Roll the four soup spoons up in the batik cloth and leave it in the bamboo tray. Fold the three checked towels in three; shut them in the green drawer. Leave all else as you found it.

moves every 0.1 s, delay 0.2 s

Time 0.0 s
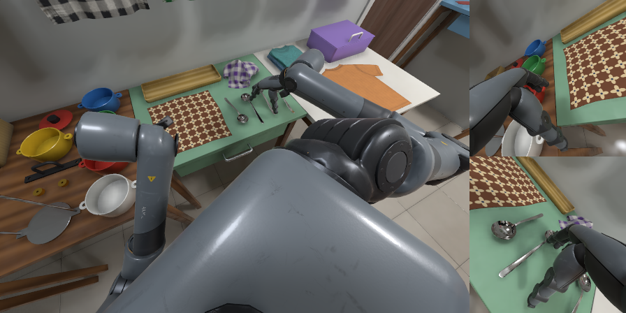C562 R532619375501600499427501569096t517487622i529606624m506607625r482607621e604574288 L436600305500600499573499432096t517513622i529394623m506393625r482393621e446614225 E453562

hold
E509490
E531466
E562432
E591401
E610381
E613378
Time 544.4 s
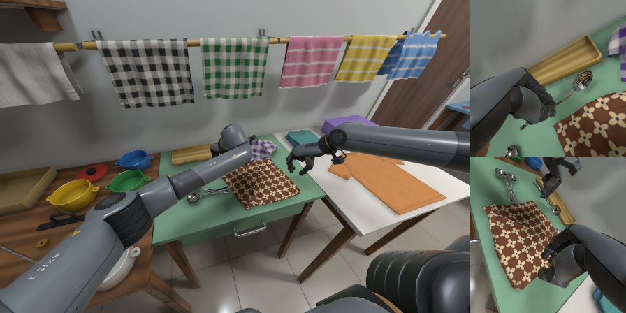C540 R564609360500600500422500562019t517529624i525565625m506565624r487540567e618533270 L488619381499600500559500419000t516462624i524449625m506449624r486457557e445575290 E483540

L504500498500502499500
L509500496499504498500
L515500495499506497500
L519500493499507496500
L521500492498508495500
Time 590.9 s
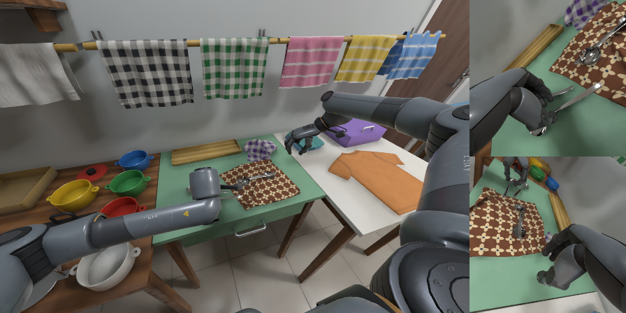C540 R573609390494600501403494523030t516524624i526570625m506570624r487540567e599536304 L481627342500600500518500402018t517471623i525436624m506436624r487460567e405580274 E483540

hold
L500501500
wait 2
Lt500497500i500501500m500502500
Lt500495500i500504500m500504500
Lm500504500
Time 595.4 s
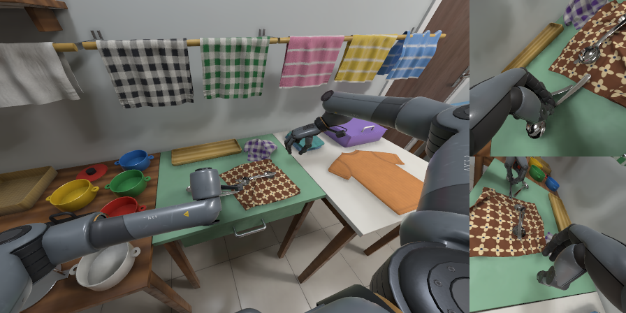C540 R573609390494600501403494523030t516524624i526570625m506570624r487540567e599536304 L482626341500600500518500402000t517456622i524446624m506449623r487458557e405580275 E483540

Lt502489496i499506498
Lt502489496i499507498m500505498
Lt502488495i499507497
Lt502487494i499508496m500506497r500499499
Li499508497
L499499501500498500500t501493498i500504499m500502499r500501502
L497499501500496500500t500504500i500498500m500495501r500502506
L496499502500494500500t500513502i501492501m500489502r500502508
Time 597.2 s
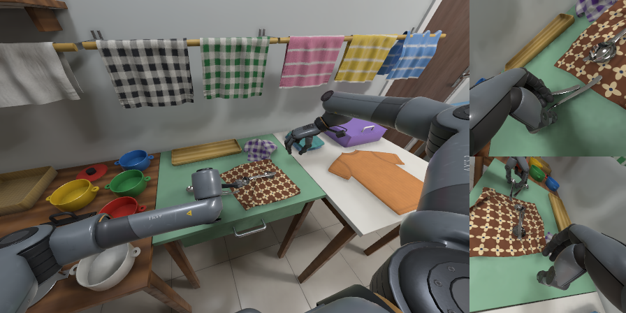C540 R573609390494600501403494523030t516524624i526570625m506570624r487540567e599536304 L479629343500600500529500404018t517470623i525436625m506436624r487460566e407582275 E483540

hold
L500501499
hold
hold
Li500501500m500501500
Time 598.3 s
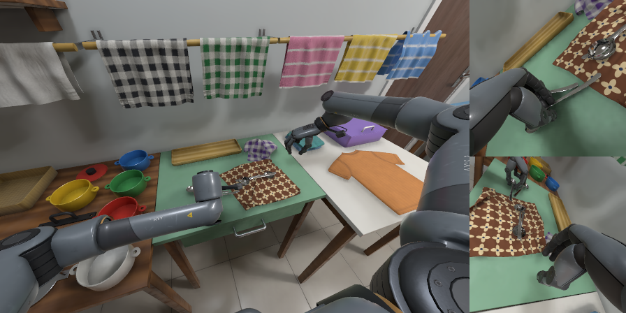C540 R573609390494600501403494523030t516524624i526570625m506570624r487540567e599536304 L479631343500600500529500404009t517467623i525441625m506441625r487460566e407583274 E483540

Lt500496500m500504500
Lt500496500
Lt501497499i500503499m500502499
Lt501492497i500505498m500504498r500500498
Lt502488495i499507496m500506496r500500497
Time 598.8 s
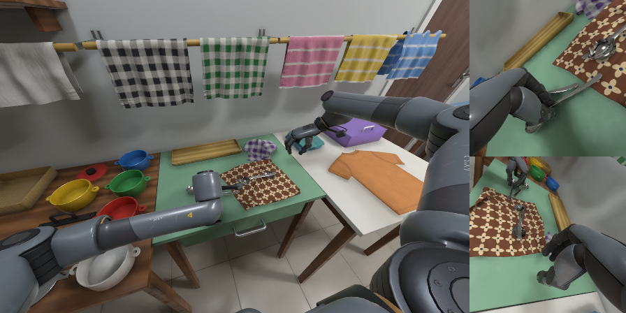C540 R573609390494600501403494523030t516524624i526570625m506570624r487540567e599536304 L479631343500600500529500404000t517463624i524447625m506447625r487460566e407583274 E483540

Lt501489496m500505497r500500497
Lt501490497i499507498m500504498r500500497
Lr500500497
Lr500500497
Lm500504498r500500497
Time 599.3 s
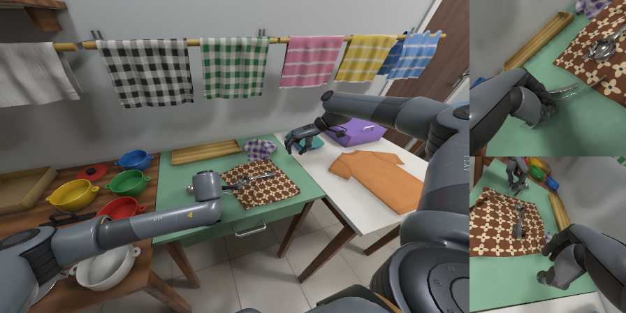C540 R573609390494600501403494523030t516524624i526570625m506570624r487540567e599536304 L479631343500600500529500404000t517458622i524449624m506450623r487460563e407583274 E483540

hold
L500499500r500499498
L500498500r500499498
L500497500
L500496500r500499499
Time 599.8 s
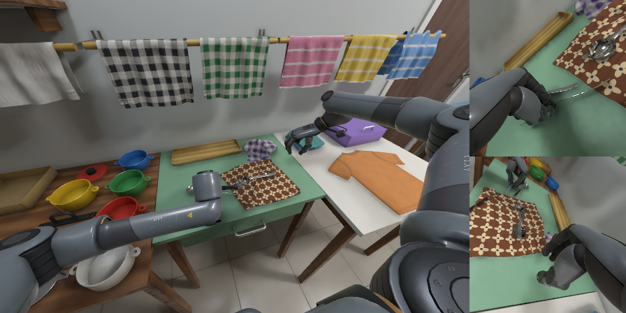C540 R573609390494600501403494523030t516524624i526570625m506570624r487540567e599536304 L479631343500600500529500404000t516459623i524450625m506451623r487459559e407583274 E483540

L499495500
L500495500r500499499
L500495500
L500496500
L500496500
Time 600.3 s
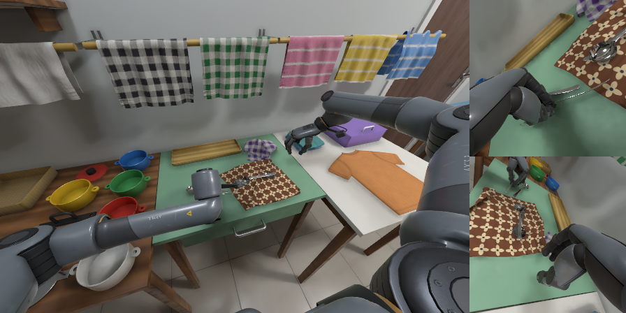C540 R573609390494600501403494523030t516524624i526570625m506570624r487540567e599536304 L479629343500600500529500404000t516459623i524450625m506451623r486458557e407582274 E483540

hold
hold
hold
L500498500
hold
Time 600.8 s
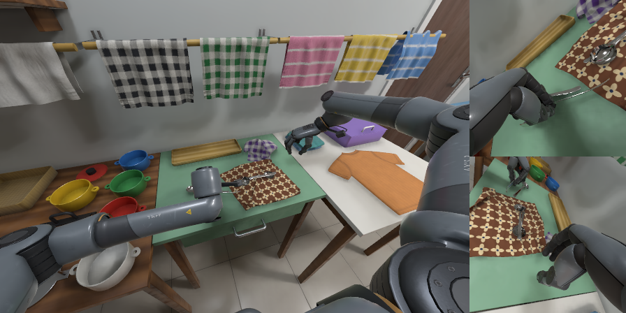C540 R573609390494600501403494523030t516524624i526570625m506570624r487540567e599536304 L479627343500600500529500404000t516459623i524450625m506451623r486457556e406582275 E483540

L500497500
L501496500
L501495501
L501495501
L500496501
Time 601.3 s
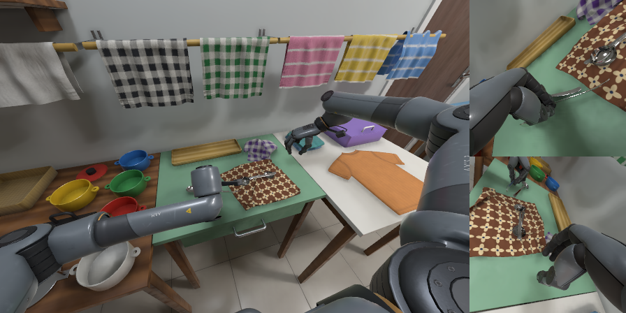C540 R573609390494600501403494523030t516524624i526570625m506570624r487540567e599536304 L479626343500600500529500404000t516459623i524450625m506451623r486457556e407581275 E483540

L500496500
L500497500
L500498500
hold
L500499500
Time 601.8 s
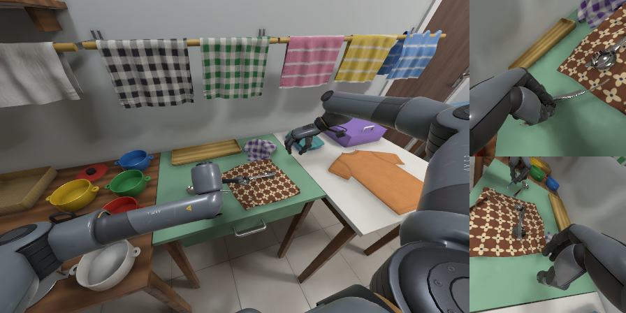C540 R573609390494600501403494523030t516524624i526570625m506570624r487540567e599536304 L479624344500600500529500404000t516459623i524450625m506451623r486457556e407580276 E483540

Le500496502
hold
hold
L503498501501499500500
L507497503
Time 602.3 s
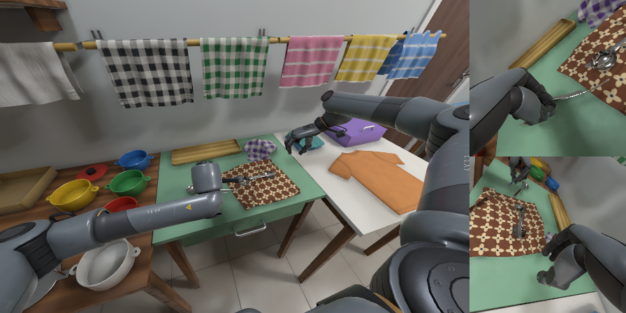C540 R573609390494600501403494523030t516524624i526570625m506570624r487540567e599536304 L479624344500600500529500404000t516459623i524450625m506451623r486457556e407579276 E483540

L511496505502499501500
L514496506503498501500
L516496507503498501500
L515495507503498501500
L515495507503498501500t502490496
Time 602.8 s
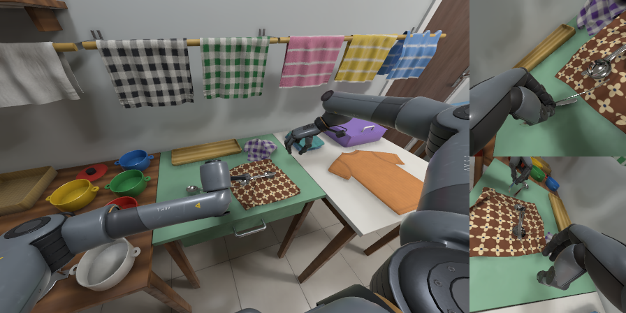C540 R573609390494600501403494523030t516524624i526570625m506570624r487540567e599536304 L484622346499600503531503405000t516459623i524450625m506451623r486457556e411579279 E483540

L515496507503498501500
L515497508503498501500
L515498508503499501500
L515499508504499501500e516496508
L515500508504498501500e517496507
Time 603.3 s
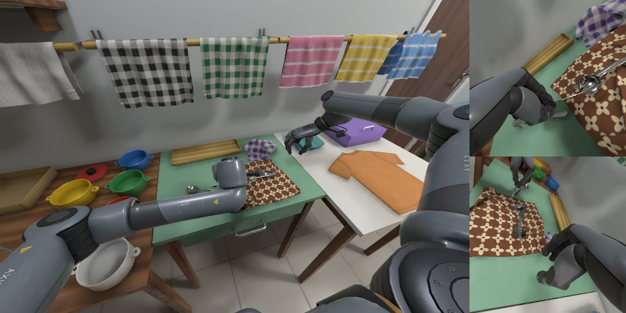C540 R573609390494600501403494523030t516524624i526570625m506570624r487540567e600536304 L493620351497600508535509407000t516459622i524450625m506451623r486457556e420579283 E483540

L515499509504497501500e518498506
L514499509504498500500e517500505
L514500509504498501500e517499505
L514500509504498501500e518497505
L514500509504498501500
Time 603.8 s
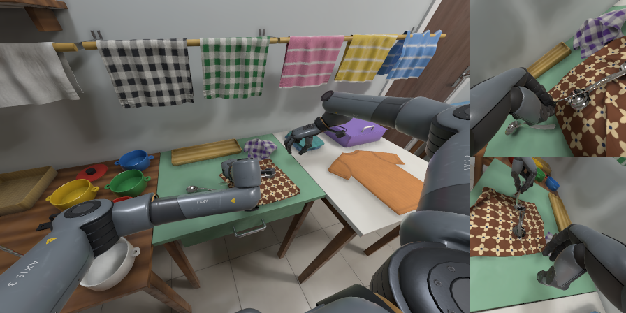C540 R573609390494600501403494523030t516524624i526570625m506570624r487540567e599536304 L501620356495599515538516409000t516459622i524450625m506451623r486457556e429578287 E483540

L514499510504498501500
L514500510505498501500
L514500509505497500500
L515500508504497500500
L515500508504498501500
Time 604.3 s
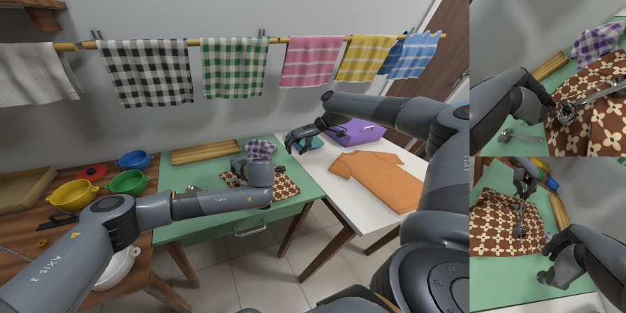C540 R573609390494600501403494523030t516524624i526570625m506570624r487540567e599536304 L508620362492597522542523412000t516459622i524450625m506451623r486457556e440577289 E483540

L515501508504498501500
L514502507504498501500e520491502
L513504506e517490502
L511505505501499500500e516492501
L508506503501499500500e513494501
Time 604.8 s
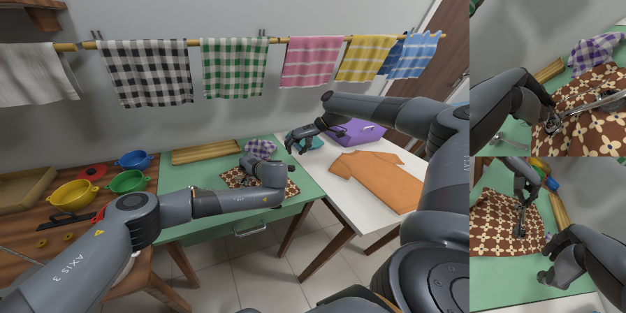C540 R573609390494600501403494523030t516524624i526570625m506570624r487540567e599536304 L516621366489595528545530416000t516459622i524450625m506451623r486457556e451576290 E483540

L505504502e508495501
Le504498501
hold
hold
L499500500
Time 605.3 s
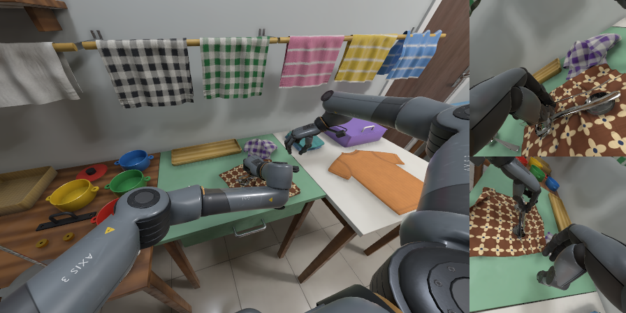C540 R573609390494600501403494523030t516524624i526570625m506570624r487540567e599536304 L519623368488595529546531417000t516459622i524450625m506451623r486457556e457572290 E483540

L499501500501501499500e496495502
L500503500501501497500e495492503
L499503500501502497500e493494503
L499503500502502497500
L499503500502502496500e492496502
L500502500501502497500
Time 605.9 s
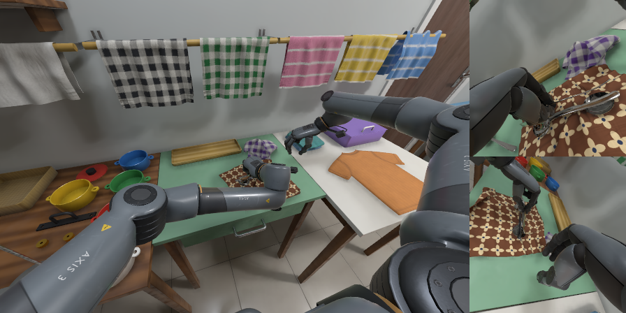C540 R573609390494600501403494523030t516524624i526570625m506570624r487540567e599536304 L519624368492595530545531416000t516459622i524450625m506451623r486457556e455570291 E483540

L500501500e498493502
Le499495501
hold
hold
Lt501494498i500502498m500500499r500501503
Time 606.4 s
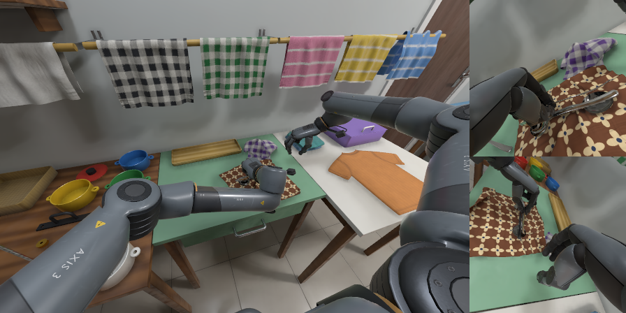C540 R573609390494600501403494523030t516524624i526570625m506570624r487540567e599536304 L519626368496595532544531416000t516459622i524450625m506451623r486457556e453568292 E483540

Lt501500500i500498499m500498500r500502506
Lt500506501i501494500m500494501r500502506
Li500495500m500494501r500501506
Li500496500m500495501r500500504
Lt500503501i500497501m500496501r500500503
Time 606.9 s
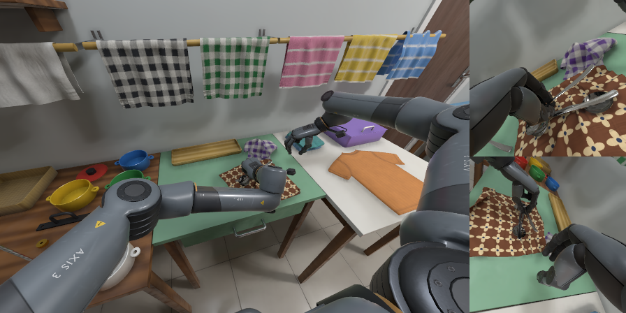C540 R573609390494600501403494523030t516524624i526570625m506570624r487540567e599536304 L519626368496595532544530416000t517460623i524446624m506448623r487459562e453568292 E483540

Lt500504500i500496500m500496500
Lt500506500m500496500
hold
Lt500505501
Li500497500m500497500r500500501
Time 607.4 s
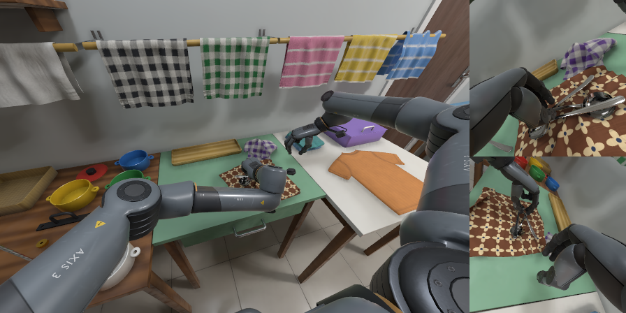C540 R573609390494600501403494523030t516524624i526570625m506570624r487540567e599536304 L519626368496595532544530416009t517466623i525440624m506440624r487460566e453568292 E483540

Lt500501500
hold
hold
hold
hold
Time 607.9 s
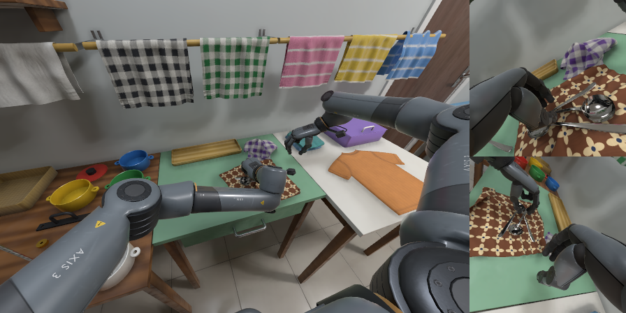C540 R573609390494600501403494523030t516524624i526570625m506570624r487540567e599536304 L519626368496595532544530416017t517470623i525437624m506437624r487460567e453568292 E483540

L499491499499500499500
L498483498498502499500i500499500m500499500
L492480495495505499500
L484480491491508499500t500501500i500499500e468486503
L473485488490510499500e456486500
L465492487491511500500e451488496
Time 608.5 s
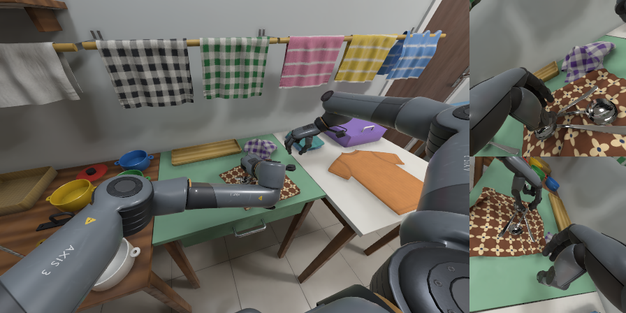C540 R572609390494600501403494523030t516524624i526570625m506570624r487540567e599536304 L518620367499596529542527413018t517470623i525436624m506436624r487460567e448565292 E483540

L462496486492511500500e451491492
L462498486492510500500i500499500e453493488
L461500488493511501500e455493485
L461502489493512502500e460492484
L461504489494511502500e463494482
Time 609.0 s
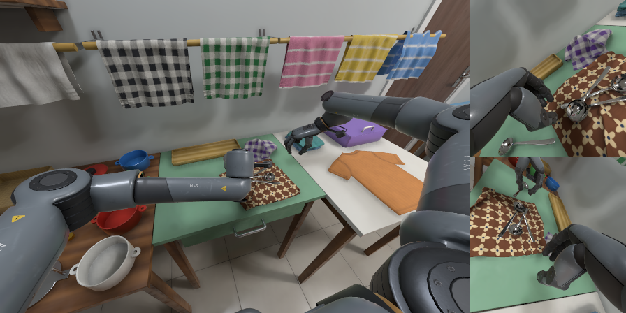C540 R573609390494600501403494523030t516524624i526570625m506570624r487540567e600536304 L501615359503599514524512404019t517471623i525435624m506435624r487460567e423560290 E483540

L462507490494511502500e465493480
L465510491495511502500
L470509493496509502500
L478508495497507502500
L485506497498504501500
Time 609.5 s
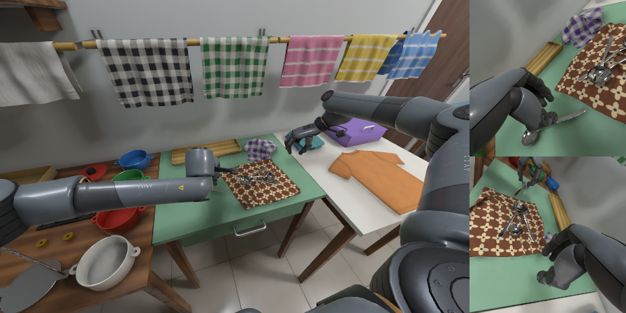C540 R573608390494600501403494523030t516524624i526570625m506570624r487540567e600536304 L480618353502600503502503400020t517471623i525435624m506435624r487460567e403556280 E483540

L493503498499502500500
L497501499
L500500500
hold
hold
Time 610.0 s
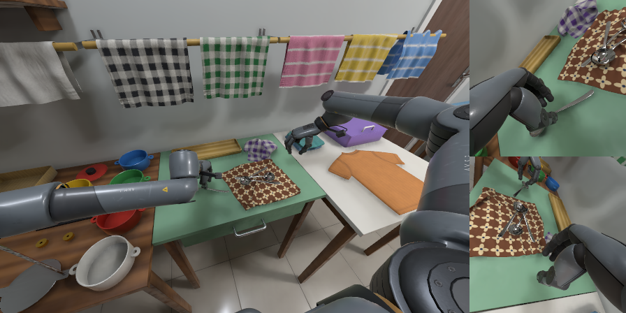C540 R573608390494600501403494523030t516524624i526570625m506570624r487540567e600536304 L473620352500600500494500400020t517471623i525435624m506435624r487460567e398556275 E483540

hold
L498501501
L495503502
L493505502
L491507502500499500500i500499500
L491509502i500501500
L492509502
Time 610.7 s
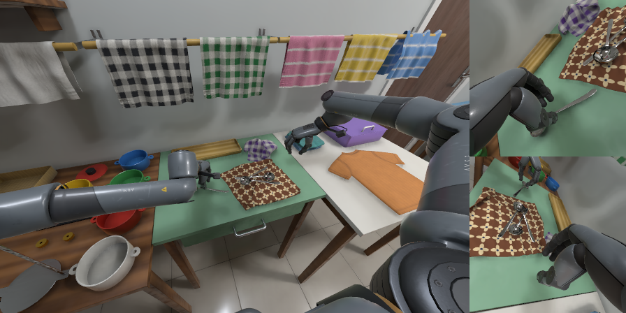C540 R573608390494600501403494523030t516524624i526570625m506570624r487540567e600536304 L471622352500600500495500400020t517471623i525435624m506435624r487460567e397556275 E483540

L494510501500499500500
L495511500
L497511500
L498509500
L499507499
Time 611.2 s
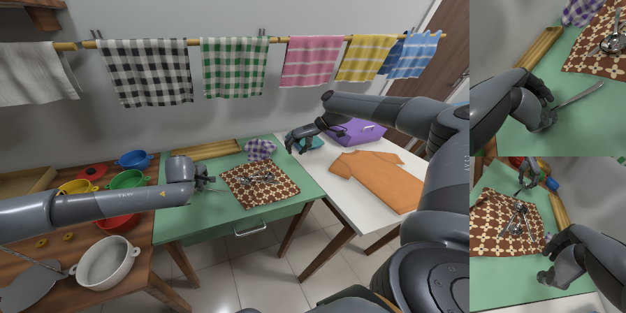C540 R573608390494600501403494523030t516524624i526570625m506570624r487540567e600536304 L468627353500600500496500400019t517471623i525436624m506435624r487460567e396559274 E483540

L500505499e501499501
hold
hold
hold
Lt500498500i500502500m500502500
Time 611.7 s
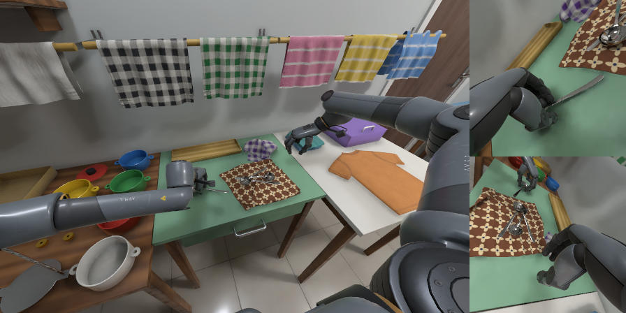C540 R573609390494600501403494523030t516524624i526570625m506570624r487540567e600536304 L467631353500600500496500400019t517471623i525436624m506435624r487460567e396560274 E483540

Lt500496500i500504500m500505500
hold
Lt500496500i500504500m500505500
Lt500496500i500504500m500505500
Li500504500m500505500
Lt500496500i500505500m500505500
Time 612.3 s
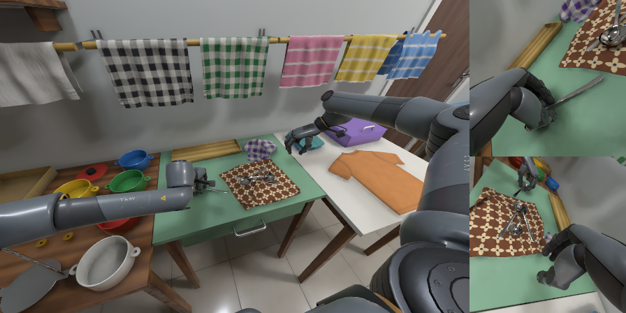C540 R573609390494600501403494523030t516524624i526570625m506570624r487540567e599536304 L467631353500600500496500400011t517467623i525440624m506441624r487460567e396560274 E483540

Lt500496500i500505500m500505500
Lt500496500i500505500
Lt500498499i500501499m500501499
Lt501494498i500502499m500503498r500500498
Lt501489496i500504498m500505497r500500497
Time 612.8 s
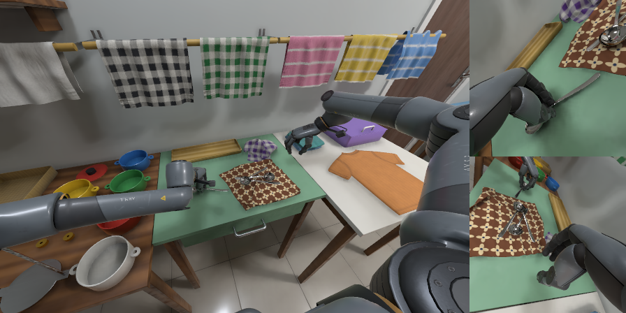C540 R573609390494600501403494523030t516524624i526570625m506570624r487540567e599536304 L467631353500600500496500400000t517463624i524446625m506447625r487460567e396560274 E483540

Lt501489496i500505498m500505497r500500497
Lt501491497i500505498m500505498r500500497
Lt501492497r500500497
Lr500500497
Li500505498r500500497
